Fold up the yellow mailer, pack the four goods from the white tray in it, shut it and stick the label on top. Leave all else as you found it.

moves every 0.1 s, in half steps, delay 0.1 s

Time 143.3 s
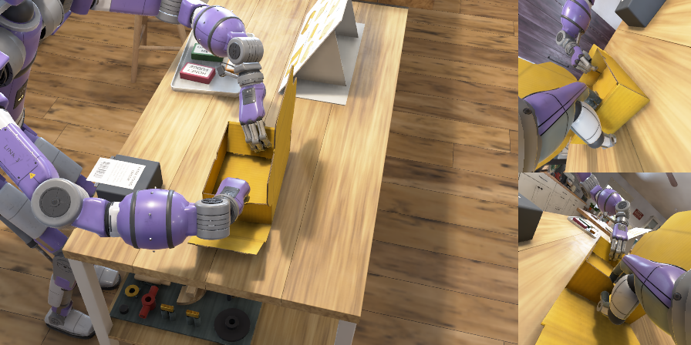C546 R489763477511595529525469592000t519538605i519552609m507545563r490544554e409720443 L506761532537592487518507598050t515483624i521416625m504419625r488423622e447715617

L520518498512504495500i501500500m500500501r500501500
Lt500497500i501500500
L506506500501500499500t500497500i499500500
Lt500497500i499500500m500500499
Lt500497500
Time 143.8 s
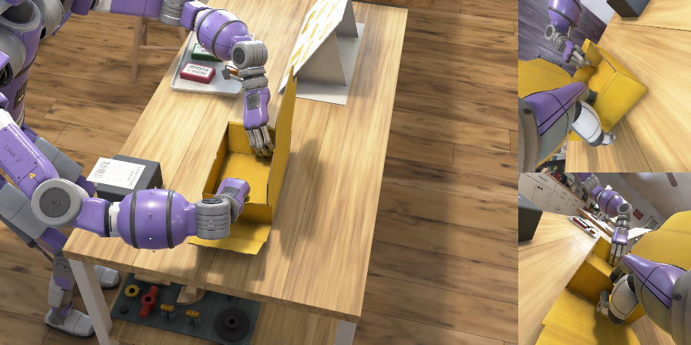C546 R489763477511595529525469592000t519538605i519552609m507545563r490544554e409720443 L509763532540591491521500598046t515478624i521416625m504418626r488423622e449715614

Lt500497500
Lt500497500
Lt499497500
Lt499497500
Lt500497500
Lt500497500
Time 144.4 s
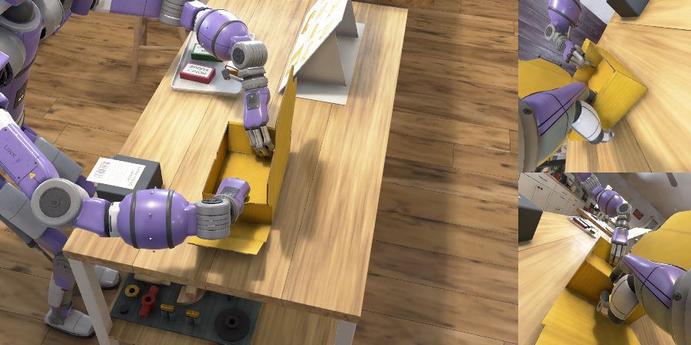C546 R489763477511595529525469592000t519538605i519552609m507545563r490544554e409720443 L509763532540591491521500598041t515473624i521415625m504418625r488423622e449715614

Lt500497500
hold
Lt500497500
hold
Lt500498500
Lt500498500
Lt500498500
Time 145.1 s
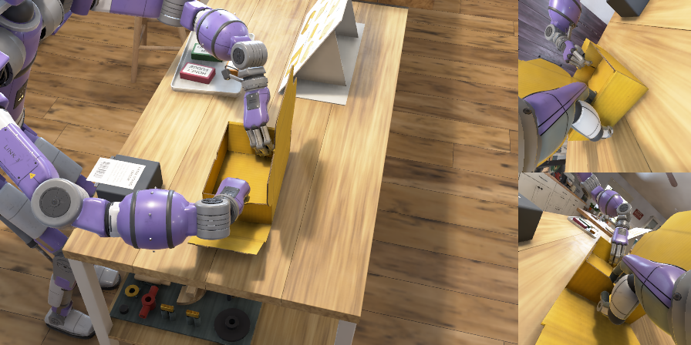C546 R489763477511595529525469592000t519538605i519552609m507545563r490544554e409720443 L509763532540591491521500598035t515467624i521415625m504418625r488423622e449715614

Lt500498500
Lt500498500
Lt500498500
Lt500498500
Lt500498500
Lt500497500
hold
L506504503t500501499r500499500
L506504513t501488495i500508500m500504500
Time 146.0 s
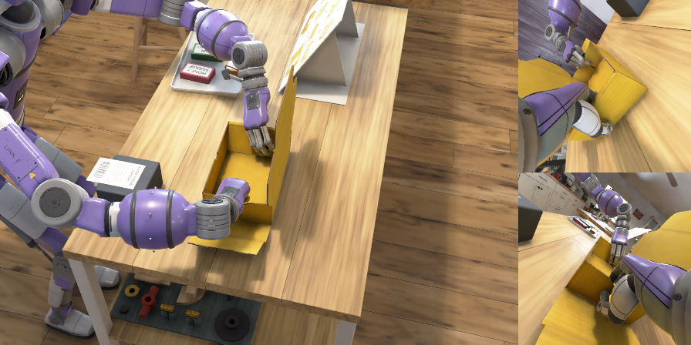C546 R489763477511595529525469592000t519538605i519552609m507545563r490544554e409720443 L509763532540591491521500598031t516463625i521415625m504418625r488423622e449715614

L508504515t502476489i500516499m500508499
Lt504470484i500521497m500511498r500504499
L505502506t503476487i500521497r500507499
Lm501511498
Li499520497m501511498
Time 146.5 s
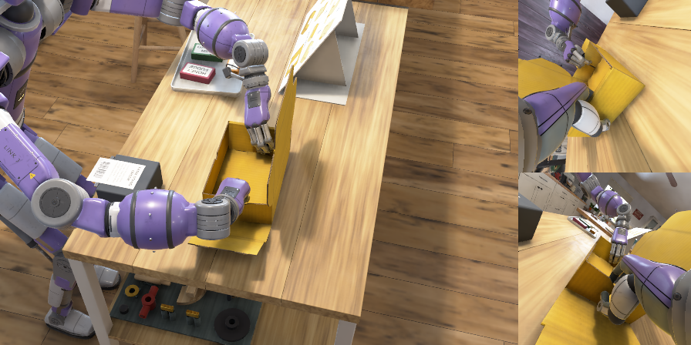C546 R489763477511595529525469592000t519538605i519552609m507545562r490544554e409720443 L510763534540591491521501598018t516453621i521420625m504421625r488423622e449715615

Lt503478488i499518497m500510498r500506499
Lt503478488r500506499
hold
Lt503478488i500513497m500507499
Lt503480489r500504500
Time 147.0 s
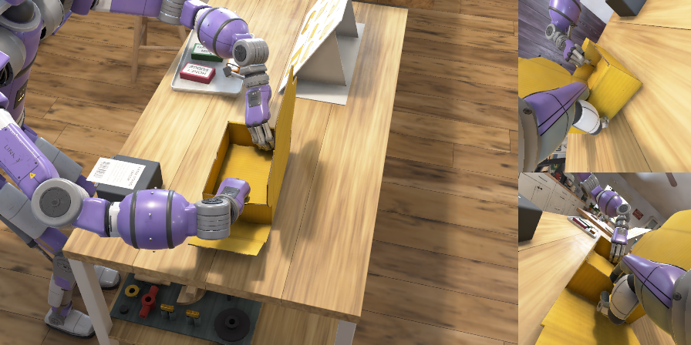C546 R489763477511595529526469592000t519538605i519552609m507545562r490543554e409720443 L510764535540591491521500598004t516448619i520429625m504428624r487428621e448715615

Li500512497m500506499
L502504496499500493500t503484492i500510498
L499510499495498477500t502487494i500507498m501504499
L497514500494498467500t502490496i500506499m501503499
L497516500493500466500t501492496i500505499m500503499
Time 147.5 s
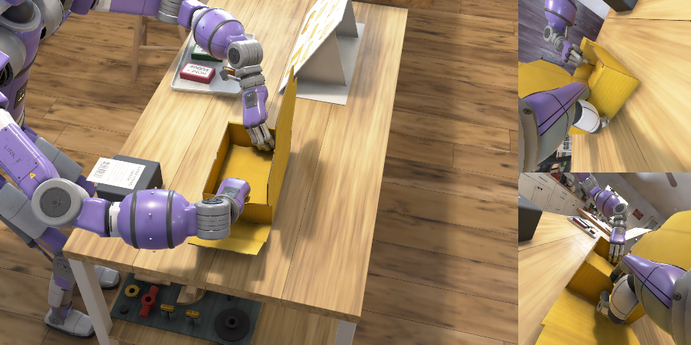C546 R489763477511595529525469592000t519538605i519551609m507545563r490543554e409720443 L510764536550586490520500598004t516448620i521429625m504428625r487428622e447716618

L499520499493500469500t501493497i500504499
L497526500494502473500t500491497i499505499m500504499
L494532500498502477500t499489496i499505499
hold
hold
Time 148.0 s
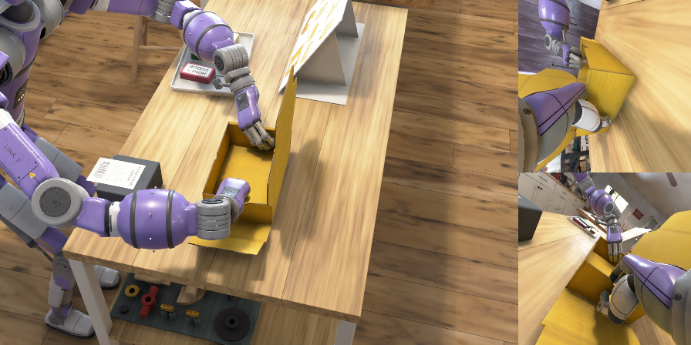C546 R489763477511595529526469592000t519538605i519552609m507545563r490544554e409720443 L510763535565575486519502598005t519450622i521430624m504429624r487429622e442719623

Lt498489495
hold
Lt498492497i500502500m500501500r500502500
L497538503t498494498i500501500
L497540503t498496498i501500500
L497542503t497497498i500499500m499500500
Lt498497499
Lt498498499i500499500
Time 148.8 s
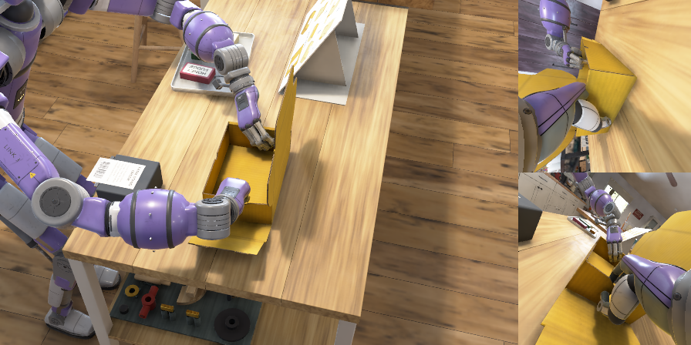C546 R489763477511595529525469592000t519538605i519552609m507545563r490544554e409720443 L510763535564575485519503598007t518452623i521429625m504429625r487429622e442719623

hold
Li500499500
Lm501499500
Lt498498499
hold
Rt501510495i503490493 Lt499493498i500502500m500502500r501502499
R497522497t500500499i500499500r500500501 L497536506t500486494i500507499m500504499r501503499
R500520497t500499500i500501500r500500501 L497532506t501483492i500508498m500504499
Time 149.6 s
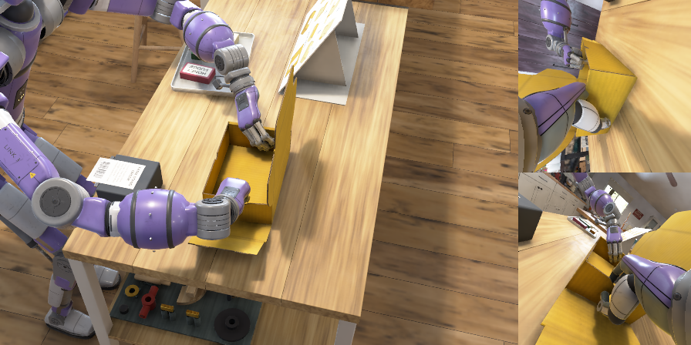C546 R489763477511595529526469592000t519538605i519552609m507545563r490544554e409720443 L510763535564575485520503598008t516452623i521429625m504429625r488430622e442719623

R500518497t500498500i500501500r500500501 L497528503m500504499
R497504497t500497501i500502500r500500501 Lt501484493i500506499
R499478496t500497500i500503500r500500501
R500452497500500503500t500492501i499512499m500500502r500500503
R500430497499504501500t499491501i498512499m500500506r500497506
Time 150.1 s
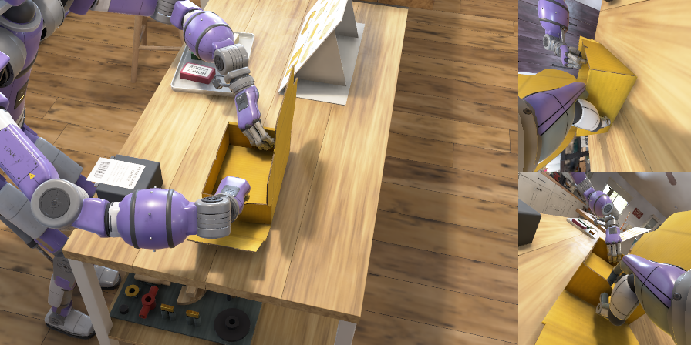C546 R489759476510595529527469591001t518534605i519555609m507545563r490544555e409720442 L510763535564575485520502598005t517450623i521431625m504430624r488430622e442719623

R496424490492510500500t499494501i499508499r500497507
R495416480483518496500t499499500m500500506r500498507
R493406471478524493500m500499505r500499505e466452447
R490404466476530492500t500501500m500499505 Le493508507
R485416451483532491500
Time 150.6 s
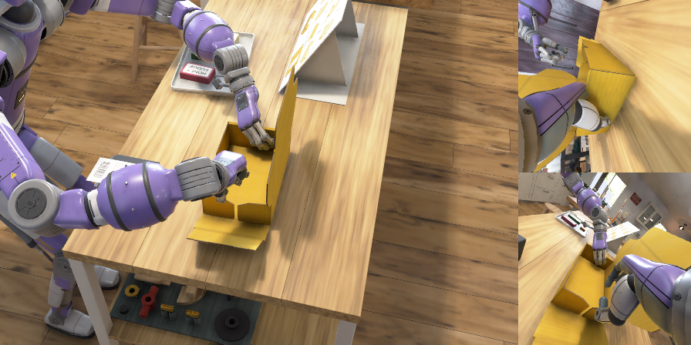C546 R488737471516598514539481590012t517528606i518566608m507544572r490540565e404711433 L510763535564575485520502598005t517450623i521431625m504430625r488430622e442719623

R476434430496534490500r500500501
R469458409509534489500
R464474395520532487500
R473488414522524488500
R488498457512512495500
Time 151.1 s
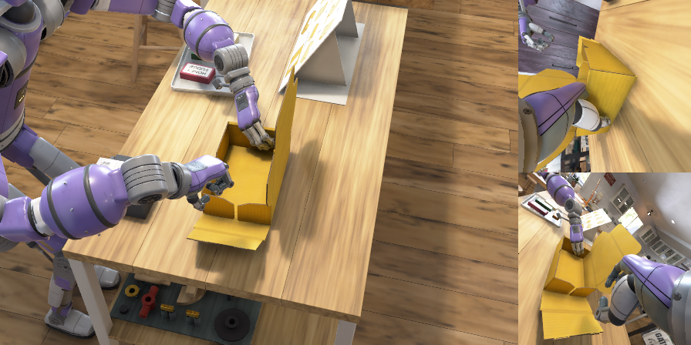C546 R481723449529595511562472573011t517528606i518566608m507543574r490540566e386705421 L510763535565575485520502598005t517450623i521431625m504430625r488430622e443718624

hold
hold
hold
Rt500499502i500501502m500500501
Rt501494508i499509510m499501511r500499505
Rt500480517i500524517m498512533r499502526
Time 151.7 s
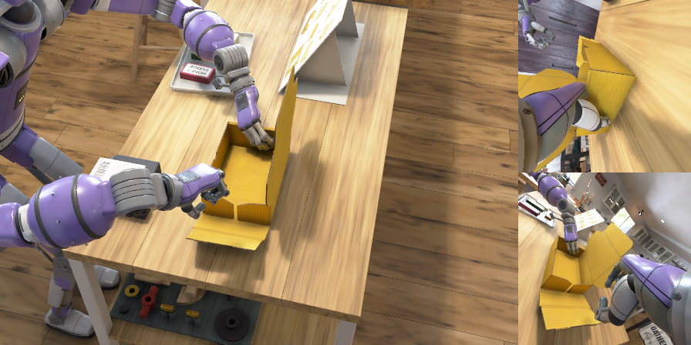C546 R480723447531594513564469571012t517528607i517566609m507543574r490540566e382705419 L510763535564575485520502598005t517450623i521431625m504430625r488429622e443718624

Rt500471516i502532513m498541546r497529550
Rt499471508i504525505m499554537r497557548
Rt498481500i504511499m500543515r499557526
Rt498489498i502505499m500525502r500533505
Rm500512499r500516498
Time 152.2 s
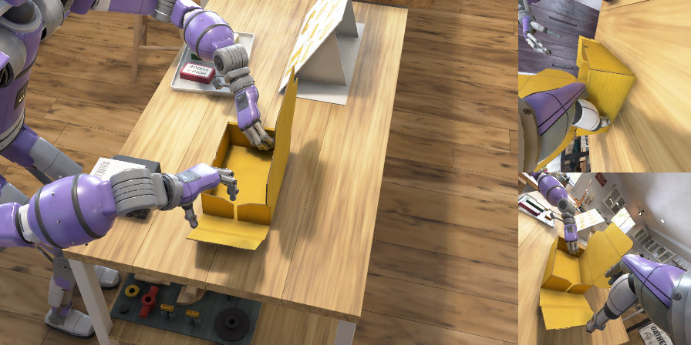C546 R480723447531594513564470571090t517493624i520601626m504594626r487590624e382706419 L510763535564575485520502598005t517450623i521431625m504430625r488429622e443718624

Rt499498499i500505498r500509498
hold
Rt499505501i500492501m500494500r500495499
Rt500510501i500485501m500488500r500488500
Rt500515501i500485501m500488500r500488500
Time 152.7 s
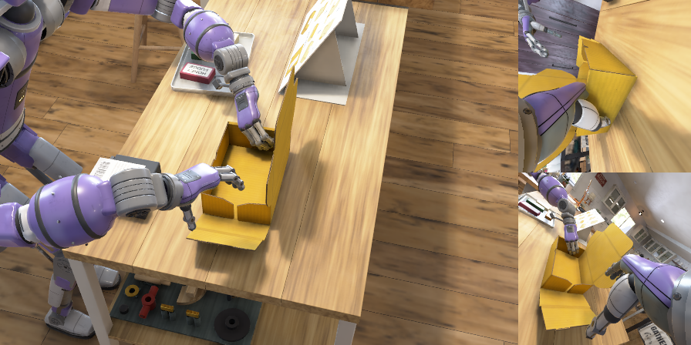C546 R480723447531594513564469571096t515489623i521603624m504605625r488604622e382706419 L510763535564575485520502598005t517450623i521431625m504430625r488429622e443718624

Rt500514500i500488500m500488500r500488500
Rt500513500i500489500m500488500r500488500
Rt500507500i500495500m500488500r500489500
Rt500506500i500496500m500495500r500495500
Rt500501500i500499500m500501500r500497500
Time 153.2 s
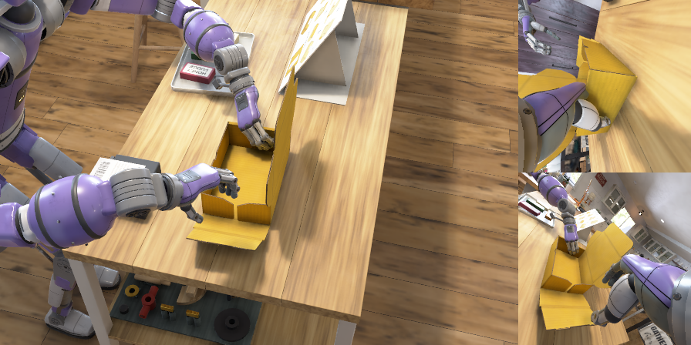C546 R480723447531594513564470571058t515509624i521582625m504584625r488584622e382706419 L510763535564575485520502598005t517450623i521431625m504430625r488429622e443718624

Rt500507500i500495500m499500500
Rt500502500i500499500m500498500
Rt500505500i500497500
Rt500499500i500501500m500498500
R499514490503500497500
R493534474506500492500
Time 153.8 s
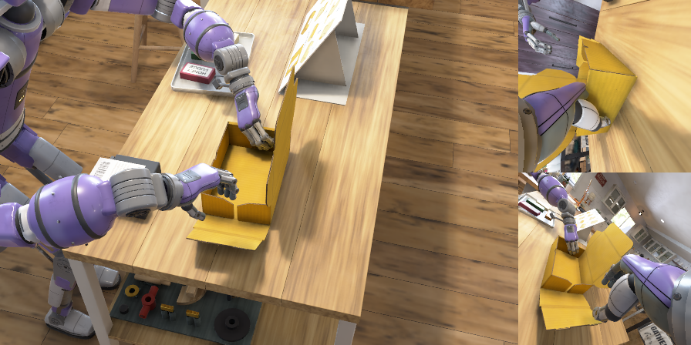C546 R480723447531594513564470571049t515515624i521579625m504581625r488581622e382706419 L510763535564575485520502598005t517450623i521431625m504430625r488429622e443718624

R488552463508500488500e459518494
R485556460508500488500
R488556460508502488500
R488556460508502488500
R486558461508500488500
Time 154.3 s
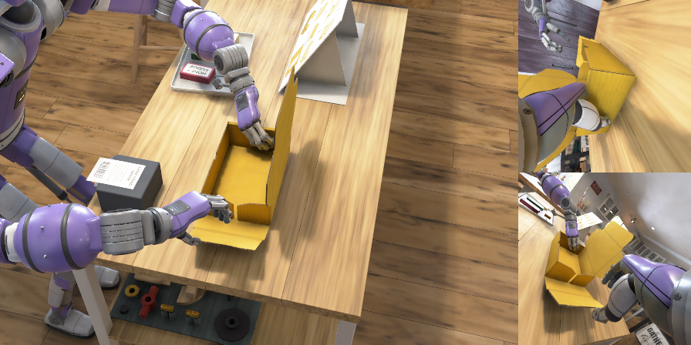C546 R477735439540590519560459568051t515514624i521580625m504580625r488581622e374710419 L510763535564575485520502598005t517450623i521431625m504430625r488429622e443718624

R489558467506500489500
R494560478505500493500
R498556491504500496500
R501554501501500499500
R502552509e502518509
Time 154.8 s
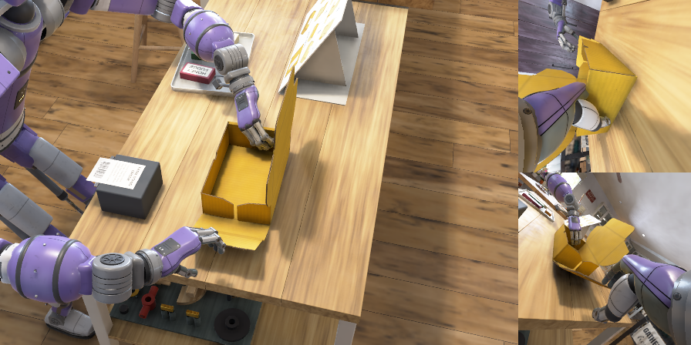C546 R474750432547585524556450566051t515514624i521580625m504580625r488581622e370719421 L510763535564575485520502598005t517450623i521431625m504430625r488429622e443718624

R505546517
R507532526
R510518534500500500500
R511500542501500499500
R511478542502498496500
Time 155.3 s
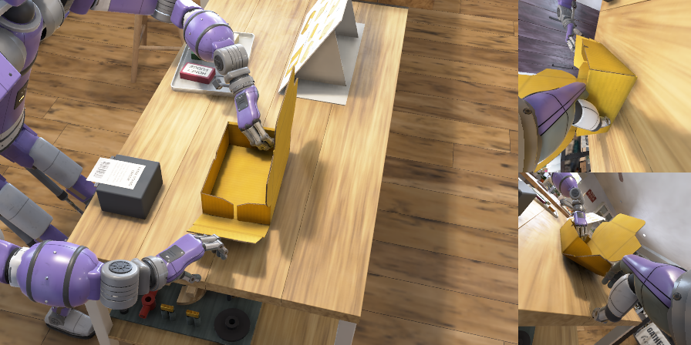C546 R476759437548585524556450566051t515514624i521580625m504580625r488581622e371723423 L510763535564575485520502598005t517450623i521431625m504430625r488429622e443718624

R511462542502496496500
R512450543502496496500
R512448543503496497500
R512456543504494496500e509486495
R515460549505494493500
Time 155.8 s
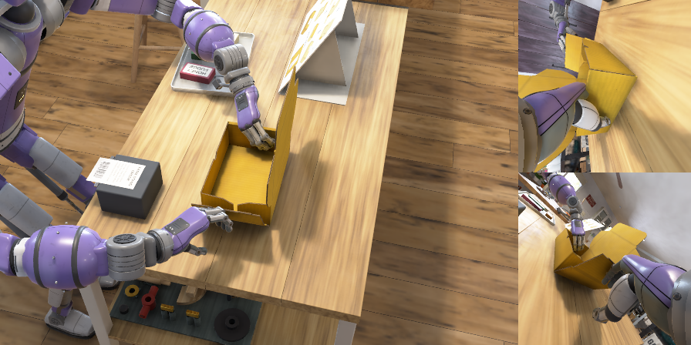C546 R478750448550583526553447566051t515514624i521580625m504580625r488581622e371721423 L510763535564575485520502598005t517450623i521431625m504430625r488429622e443718624

R516470553502492493500
R517476560502490493500i501501500
R518484562502488493500
R520490563499488496500
R520500563497486497500
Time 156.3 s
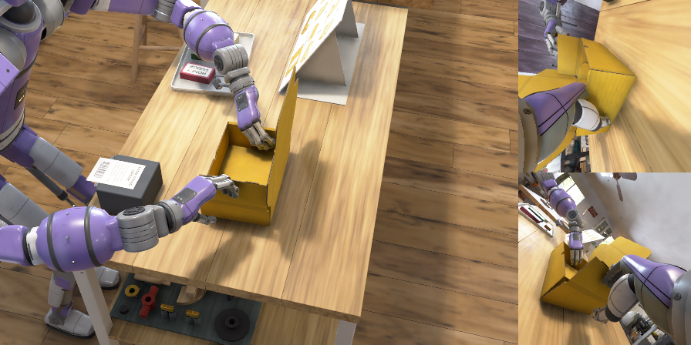C546 R482741463552579532544443569051t515514624i521579625m504580625r488581622e376722424 L510763535564575485520502598005t517450623i521431625m504430625r488429622e443718624

R520512563497484494500i500502500
R519526553490480495500
R518538543480478499500i500504500e546502521 L498528504
R514542530473480503500e542490513
R512544519469482504500e538486512
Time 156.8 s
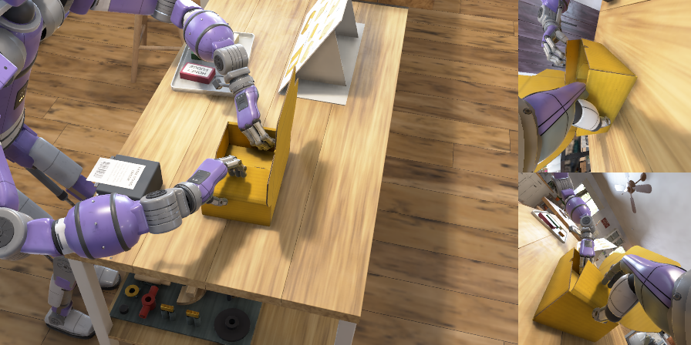C546 R487745477549580534531448579051t515514624i521579625m504580625r488581622e387725429 L510763535564575485520502598005t517450623i521431625m504430625r488429622e443718624

R511542506466488507500
R514544498463494507500i501501501
R516542488463498510500i501500501
R519536477463500510500i500498501
R517526477471502507500i500497500
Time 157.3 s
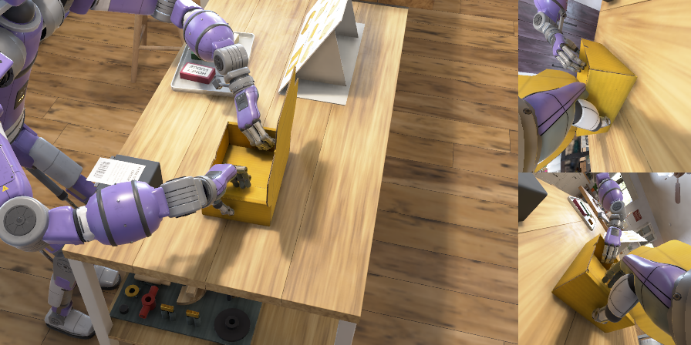C546 R490757478542590512524476594054t515513624i522584626m504580625r488581622e396721432 L510763535564575485520502598005t517450623i521431625m504430625r488429622e443718624

R510514488484502504500i499496500
Ri499495499
R503502497i499495499
Ri499495500
Ri499494500
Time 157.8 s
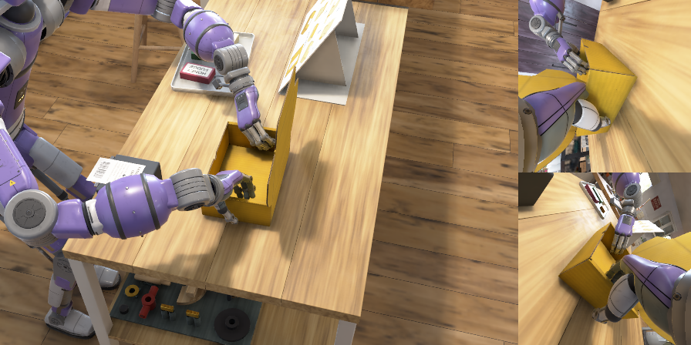C546 R492760475539592500525490596053t515513624i521583625m504581625r488581622e399719433 L510763535565575485520502598005t517450623i521431625m504430625r488429622e443718624

hold
R507506496497498500500t500505500i500499500m500495500r500495500
R515512492492498500500i500501500
R520518490486496499500m501500500r500495500
R522520491485496498500t500504500m500501500r500495500
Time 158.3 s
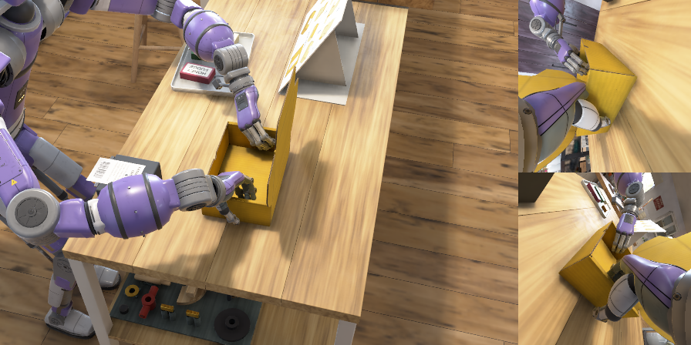C546 R493761474539592498524492597048t515517624i521582626m504578625r488577622e401718434 L510763535565575485520502598005t517450623i521431625m504430625r488429622e443718624

R517516492489496499500r500495500
Rt500503500r500500499
Rt500503500r500501500
Rt500503500
R503502500t500503500
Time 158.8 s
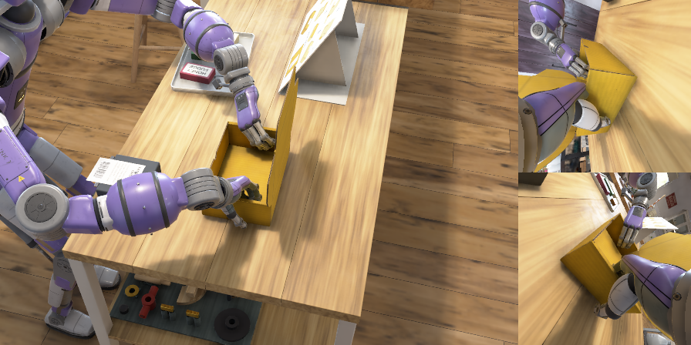C546 R496763473540591491521500598045t515522624i521583626m504580625r488576621e404718436 L510763535565575485520502598005t517450623i521431625m504430625r488429622e443718624

Rt500503500
Rt500503500
Rt500503500
hold
Rt499503500
hold
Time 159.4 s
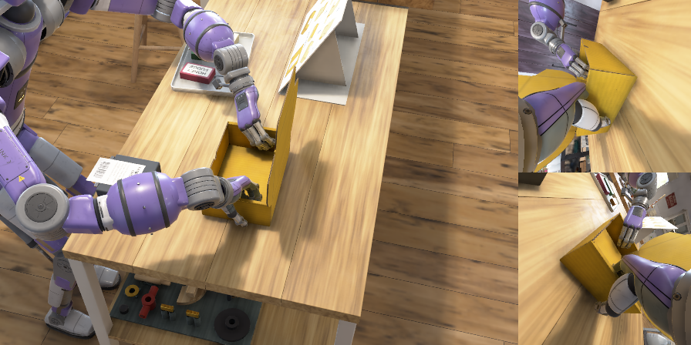C546 R496763473540591491522500598040t516527624i521583626m504580625r488576622e404718436 L510763535565575485520502598005t517450623i521431625m504430625r488429622e443718624

Rt500502500
Rt500503500
hold
Rt500502500
Rt500502500
Rt500502500
hold
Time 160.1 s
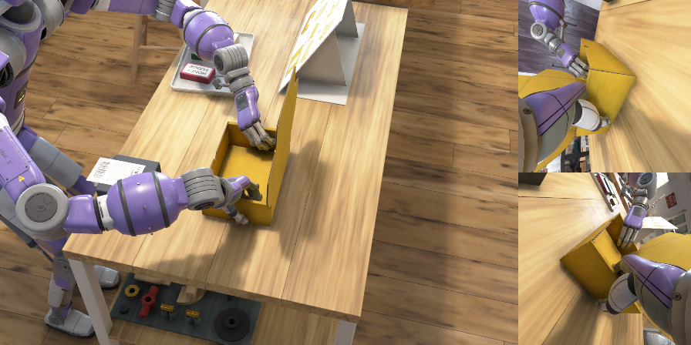C546 R496763473540591491522500598034t515532624i521583626m504580625r488576622e404718436 L510763535565575485520502598005t517450623i521431625m504430625r488429622e443718624

Rt500502500
Rt500502500
Rt500502500
Rt500502500
Rt500502500
Rt500502500
Rt500502500
R500502494t500499500
R499502487t501511495i500492499m500495499
R499504484t502524489i500484498m500491498r500498499
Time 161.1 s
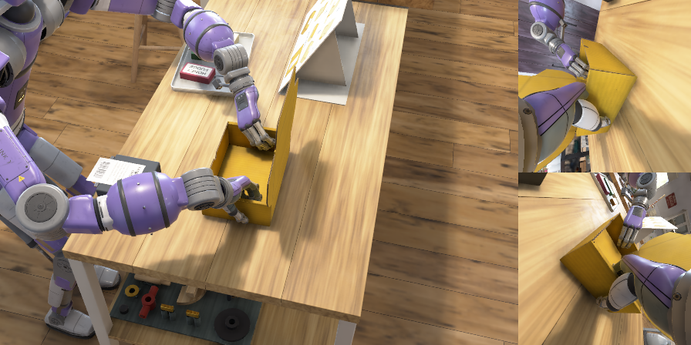C546 R496763472540591491522500598031t516536624i521584626m504580625r488576622e404718436 L510763535564575485520502598005t517450623i521431625m504430625r488429622e443718624

Rt504530484i500479497m500488497r500496499
Rt503525487r500495499
Rt503523488i499480497r500494499
Rt503523488i499481497m500489498r500494499
Rt503523488i499483497m500490498r500495499
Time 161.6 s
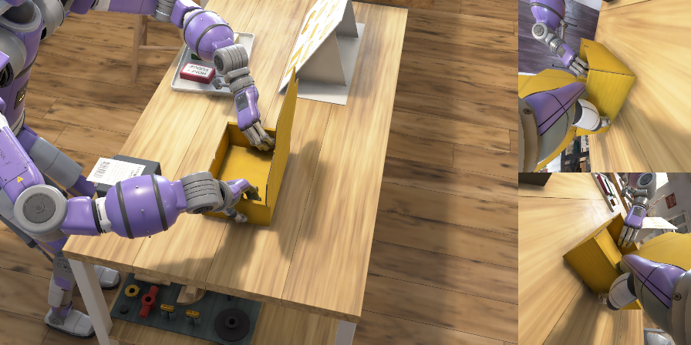C546 R495764471540591492521500598016t516546621i521577625m504576624r488574621e403718436 L510763535565575485520502598005t517450623i521431625m504430625r488429622e443718624

Ri500484497r500495499
Rt503523488m501492498r500495500
Ri500487497m501492498
Rt503521489r501495500
Rt503522488i499488497r501494499
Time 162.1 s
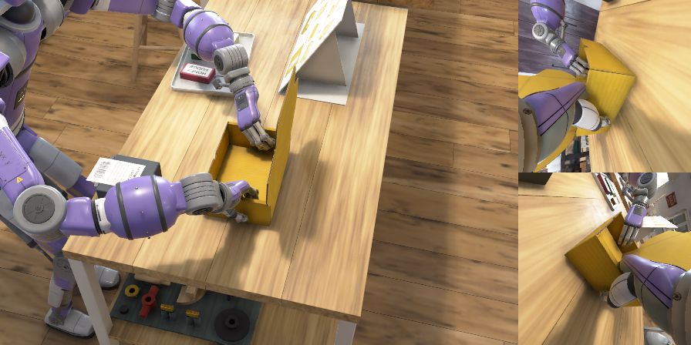C546 R495764470540591491522500598004t516550620i521569624m504570624r487570621e403718436 L510763535565575485520502598005t517450623i521431625m504430625r488429622e443718624

R501502504498500491500t503518491i499491498m500495499r500495499
R498506504495500477500t502514493i499494498m500496499
R496510504493500469500t502512495i500495499r500496499 Lt500484493
R496514504493500466500t502510495i500496499m500497499e454516479
R496518504493500469500t502509496i500497499
